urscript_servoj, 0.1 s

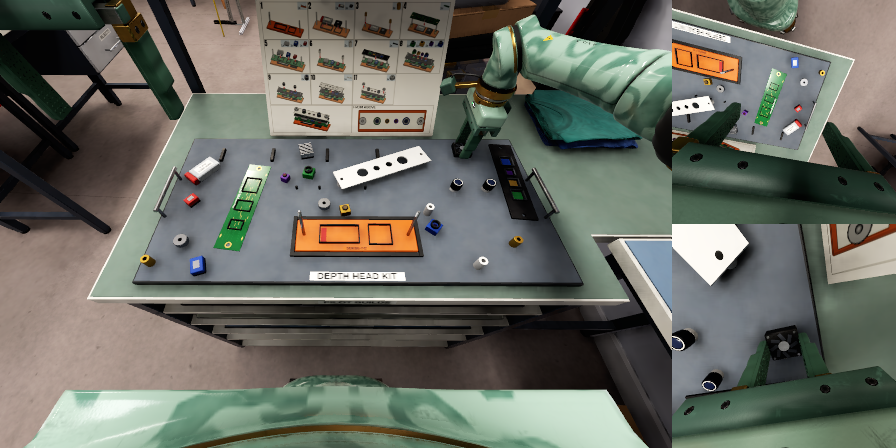R joints 99 30 -103 50 -110 93 -95, 651 -303 30, 0 0 -100, 100 -6 0, 39. L joints 136 52 -94 114 164 -127 110, 414 228 294, 0 0 -100, 0 100 0, 110. Torso joints 254. Base. Head 0 58. Camera 171 0 454, 53 0 -85, 0 -100 0
servoj([1.7310, 0.5165, -1.7977, 0.8692, -1.9191, 1.6287, -1.6575]) # right
rq_move(165) # right
servoj([2.3664, 0.9050, -1.6492, 1.9941, 2.8580, -2.2140, 1.9124]) # left
rq_move(0) # left
set_torso([0.254])
set_base([0.000, 0.000, 0.0000])
set_head([-0.0001, 1.0131])

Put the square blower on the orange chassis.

servoj([1.7610, 0.5347, -1.8026, 0.9151, -1.9239, 1.6517, -1.6414]) # right
rq_move(188) # right
servoj([2.3675, 0.9060, -1.6491, 1.9958, 2.8588, -2.2140, 1.9133]) # left
set_head([-0.0015, 1.0102])
